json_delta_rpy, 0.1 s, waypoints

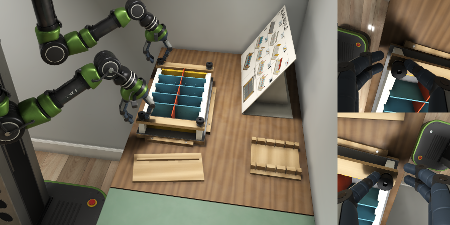R 449 19 960, 4 2 -100, -94 -33 -5, 39, tips 0 -32 147, 12 25 147, -12 24 147. L 446 399 961, 4 1 -100, 98 20 5, 34, tips 0 26 145, 12 -24 146, -12 -25 146. Base. Camera 730 -963 1833, -13 75 -64, 99 17 0

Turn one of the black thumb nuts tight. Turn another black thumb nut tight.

{"right": {"position": {"x": -25.8, "y": -6.6, "z": 0.6}, "rotation": {"roll": -0.1, "pitch": -0.5, "yaw": -0.1}, "grip": 0.21, "thumb": {"thumb_x": 0.0, "thumb_y": 3.6, "thumb_z": -1.0}, "index": {"index_x": 0.0, "index_y": 0.1, "index_z": -0.1}, "middle": {"middle_x": 0.0, "middle_y": 0.1, "middle_z": -0.1}}, "left": {"position": {"x": 4.7, "y": -22.7, "z": 0.8}, "rotation": {"roll": 0.1, "pitch": -0.4, "yaw": -0.4}, "thumb": {"thumb_x": 0.0, "thumb_y": -0.8, "thumb_z": 0.3}, "index": {"index_x": 0.0, "index_y": 0.5, "index_z": 0.9}, "middle": {"middle_x": 0.0, "middle_y": 0.6, "middle_z": -0.1}}, "base": {"forward": 0.0, "left": -0.3, "turn_left": 0.0}}
